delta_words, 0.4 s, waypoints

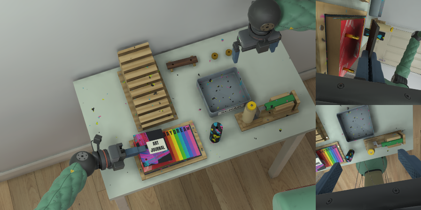R 245 1346 772, 0 100 0, 95 0 30, 110. L -113 1626 561, 92 24 32, 24 -97 5, 3. Base. Camera 1708, -3 91 41, 100 4 0

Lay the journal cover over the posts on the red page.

R away 1 tipaway 0 L down 14 near 3 tipnear 2 tipleft 1 close 3 B500500500
